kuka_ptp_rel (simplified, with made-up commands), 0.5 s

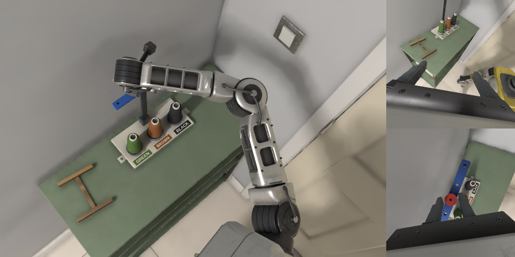R joints 122 56 -114 75 -99 102 98, 495 -484 281, 3 -42 -91, -100 -7 0, 37. L joints 56 36 -29 108 -77 90 -28, 409 73 278, -5 -79 -62, -100 3 4, 110. Torso joints 437. Camera 270 7 1179, 4 -41 -91, -94 -31 10

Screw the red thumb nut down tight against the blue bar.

R: PTP_REL {A1 1.50, A2 16.79, A3 6.50, A4 11.80, A5 3.67, A6 -15.79, A7 -59.62}
